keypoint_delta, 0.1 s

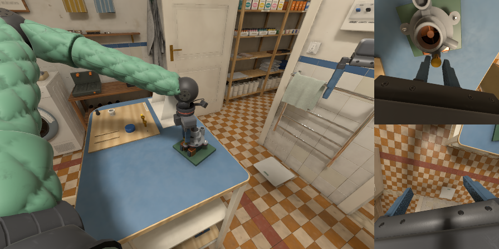R 404 157 313, 0 100 0, -77 0 64, 110. L -6 408 474, 0 100 1, 32 1 -95, 27. Base. Head 26 36. Camera 1372, 0 59 81, 100 0 0

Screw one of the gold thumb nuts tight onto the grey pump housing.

R500500501 L500500500503500492498500508 B500500500
